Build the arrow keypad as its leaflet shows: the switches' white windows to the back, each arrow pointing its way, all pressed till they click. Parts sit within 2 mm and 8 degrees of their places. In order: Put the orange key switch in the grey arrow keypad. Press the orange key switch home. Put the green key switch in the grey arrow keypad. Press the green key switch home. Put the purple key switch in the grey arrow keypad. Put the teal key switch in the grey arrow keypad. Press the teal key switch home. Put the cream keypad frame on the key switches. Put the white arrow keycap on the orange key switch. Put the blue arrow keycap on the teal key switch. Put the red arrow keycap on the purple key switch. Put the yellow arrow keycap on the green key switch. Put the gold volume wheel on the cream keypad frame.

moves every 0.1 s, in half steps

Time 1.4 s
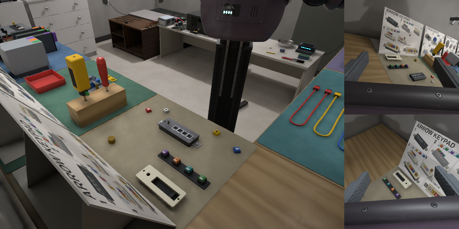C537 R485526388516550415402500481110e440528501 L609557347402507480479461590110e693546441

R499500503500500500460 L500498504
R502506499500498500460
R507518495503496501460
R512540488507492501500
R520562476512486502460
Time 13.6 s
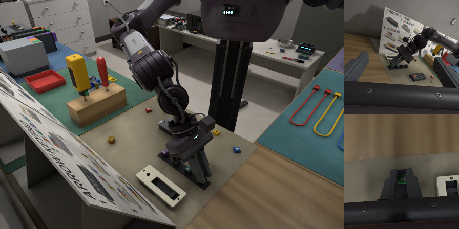C537 R527619342538585464432500427014e473558436 L609557346402507480479461590110e693546441

hold
hold
R498482505
R497464512
R489460546502500499500
R483468581505500496500
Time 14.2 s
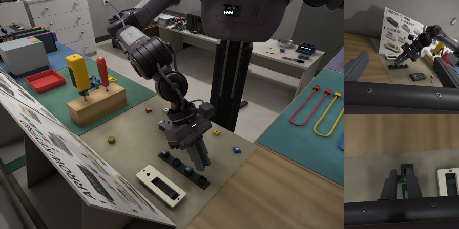C537 R526612349538585465431501427014e469557439 L609557346402507480479461590110e693546441

R477482599504500494500
R477494603505498496500
R478500605507498495500
R480504605507500495500
R481510593505500496500
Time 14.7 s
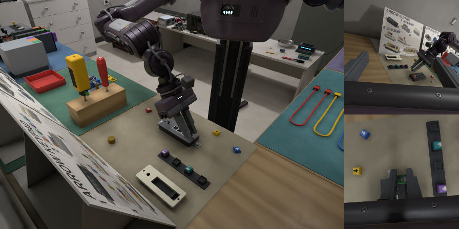C537 R520612376542585468432507427014e454559459 L609557347402507480479461590110e693546441

R483514577505500496500
R490520548
R495522519
R499514507
hold
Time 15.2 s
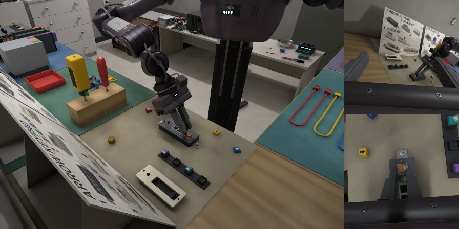C537 R518616385543585470432509428014e449559469 L609557346402507480479461590110e693546441

hold
hold
R498504501
R500508500500498500500
R501510502
R499508503
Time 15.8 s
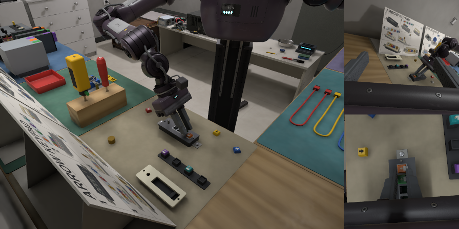C537 R518617385543585471432509427014e450560469 L609557347402507480479461590110e693546441

R497508503
R497508503
R499504503
R499502503500500500510
R500502500500500500507
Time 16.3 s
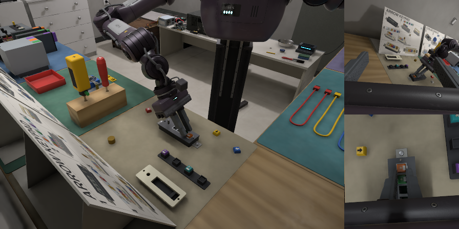C537 R518619385543585470432509427014e450560469 L609557347402507480479461590110e693546441

hold
R499502503
hold
hold
R499498503498500501500
R499488503492500506500
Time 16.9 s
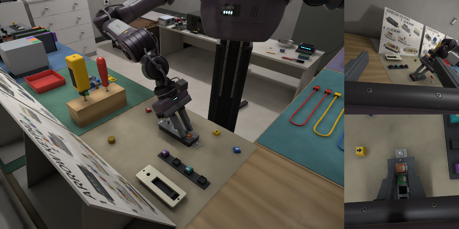C537 R518619385543585470432508427021e450560469 L609557347402507480479461590110e693546441

R498480505488500512500
R498484505491500508500
R499494503
hold
R501500502500500500487
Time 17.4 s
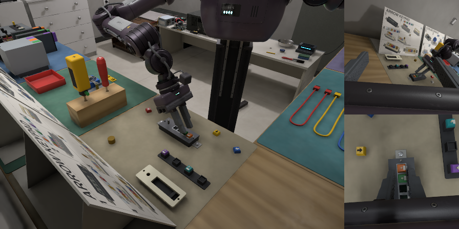C537 R518616385538585464432500427021e449559471 L609557347402507480479461590110e693546441

hold
R499498503
hold
hold
hold
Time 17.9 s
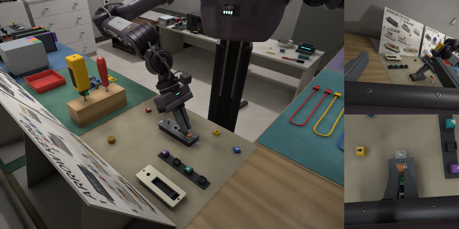C537 R518616385538585465432500427007e449559470 L609557347402507480479461590110e693546441

R499500503
R499506503
R499514503
R500518504
R498522505
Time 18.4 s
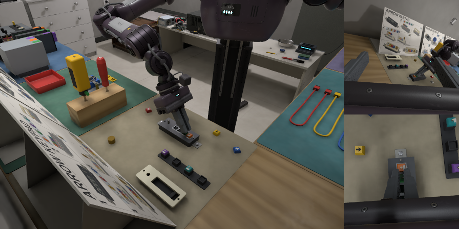C537 R518617385538585463432499427007e449559471 L609557347402507480479461590110e693546441

R498522505
R498522505
hold
hold
R499506503
R498492501503500501521
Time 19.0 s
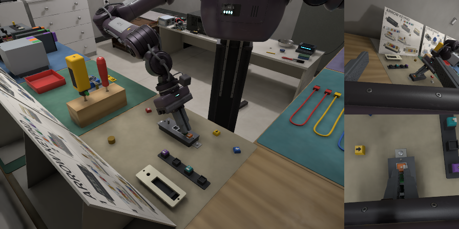C537 R518617385538585464432500427007e449560471 L609557347402507480479461590110e693546441

R497476497
R492464491500500500500
R475470467501500502500
R454482439501500502500
R445494428503500501500
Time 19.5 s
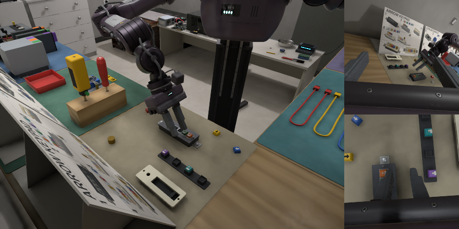C537 R511611375538586465432500427028e450557466 L609557347402507480479461590110e693546441

R446506430
R461522449501500502500
R477534471
R489530490
R496522500
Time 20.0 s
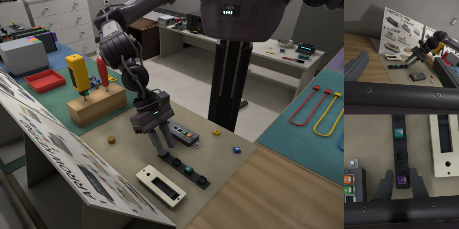C537 R503618364537586466432500427028e453558458 L609557346402507480479461590110e693546441

R499512503
hold
hold
R499498503500500500491
R499498503500500500472
hold
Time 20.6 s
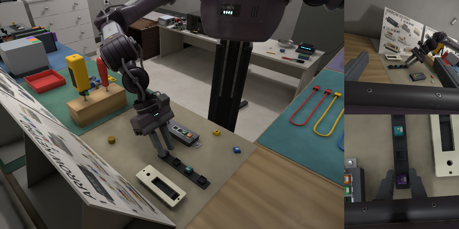C537 R503619364537587466432500427017e454558458 L609557347402507480479461590110e693546441

R499498503
hold
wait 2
R499482503
R501466508
R514462533
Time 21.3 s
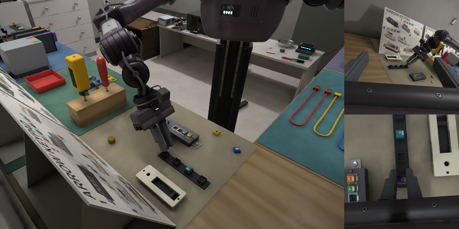C537 R504614366537586466432500427014e453557458 L609557346402507480479461590110e693546441

R528468560
R537480576
R538494579500500500500
R533508573
R528516560
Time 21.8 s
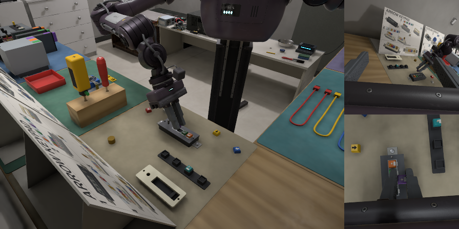C537 R513612385536587466432499427014e448556470 L609557347402507481479461590110e693546441

R517520534
R506520513500500500500
R500512504
R499504503
hold
hold
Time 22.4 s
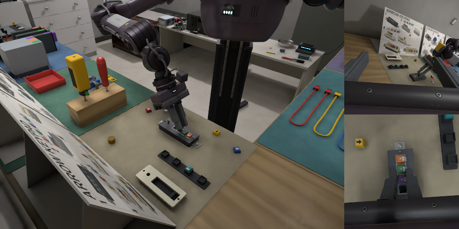C537 R515616388536587466432500427014e447557473 L609557347402507480479461590110e693546441

R499504503
R499508503
R499510503
R499510503
R500510504
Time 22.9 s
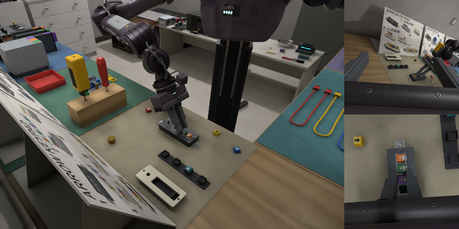C537 R515618388536587466432500427014e448558473 L609557347402507480479461590110e693546441

R498512505
R498516505
R499522507
R497524508
hold
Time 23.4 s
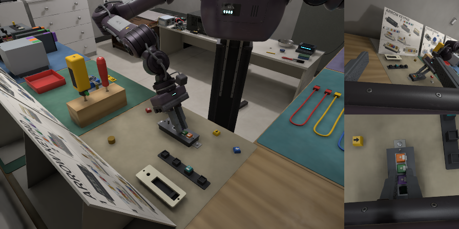C537 R515619388537586464432498427014e447558474 L609557347402507480479461590110e693546441

hold
hold
R498510505
R499500503504500500514
hold
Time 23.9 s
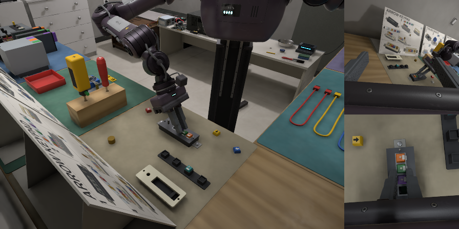C537 R515619388537586466432500427014e447558474 L609557346402507480479461590110e693546441

R499498503
hold
hold
hold
R499496503
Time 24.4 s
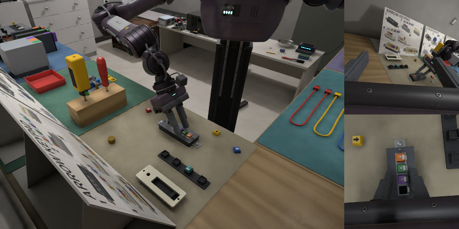C537 R515619388537587466432500427028e448558473 L609557347402507480479461590110e693546441

R500482500
R501466491
R505464456
R508472423
R511484404
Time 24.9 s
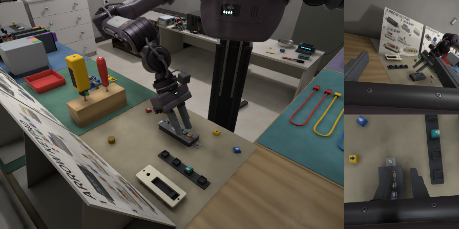C537 R516611376537586466432500427028e451558464 L609557347402507480479461590110e693546441

R511494399
R512500401497500499500
R511506408
R505520430
R502532454
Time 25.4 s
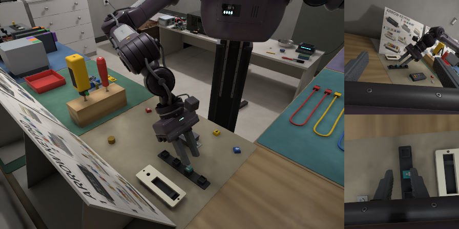C537 R519615351537586466432500427028e463558444 L609557346402507480479461590110e693546441

R499532478
R498522496
R497512503
hold
hold
hold
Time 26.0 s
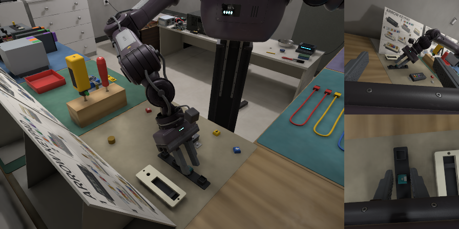C537 R519619350537586465432500427028e466559443 L609557346402507480479461590110e693546441

R499498503500500500490
R499498503500500500472
hold
hold
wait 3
R500480504
